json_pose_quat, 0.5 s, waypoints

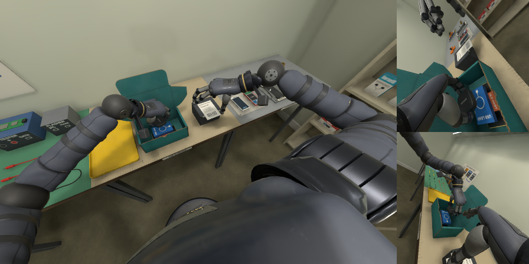R 420 -241 199, 22 31 -93, 53 76 38, 96, tips 15 -12 123, 23 106 124, 6 106 125, -10 40 66, -21 39 60. L 525 -55 107, 30 2 -95, -19 98 -4, 47, tips 15 -13 124, 23 -75 126, 6 -75 125, -10 -43 56, -22 -42 50. Base. Camera 113 -34 568, 49 -26 -83, -47 -88 0
{"right": {"position": [0.420, -0.241, 0.199], "rotation": [0.058, 0.296, 0.935, 0.184], "gripper": 0.096, "thumb": [0.015, -0.012, 0.123], "index": [0.023, 0.106, 0.124], "middle": [0.006, 0.106, 0.125], "ring": [-0.010, 0.040, 0.066], "little": [-0.021, 0.039, 0.060]}, "left": {"position": [0.525, -0.055, 0.107], "rotation": [0.151, -0.098, 0.984, -0.003], "gripper": 0.047, "thumb": [0.015, -0.013, 0.124], "index": [0.023, -0.075, 0.126], "middle": [0.006, -0.075, 0.125], "ring": [-0.010, -0.043, 0.056], "little": [-0.022, -0.042, 0.050]}, "base": [0.000, 0.000, 0.000]}

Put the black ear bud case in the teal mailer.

{"right": {"middle": [0.005, 0.106, 0.125], "ring": [-0.010, 0.040, 0.067], "little": [-0.021, 0.039, 0.061]}, "left": {"position": [0.524, -0.054, 0.059], "rotation": [0.151, -0.098, 0.984, -0.004], "gripper": 0.032, "thumb": [0.016, -0.030, 0.122], "index": [0.023, -0.068, 0.124], "middle": [0.006, -0.068, 0.124], "little": [-0.021, -0.042, 0.051]}}
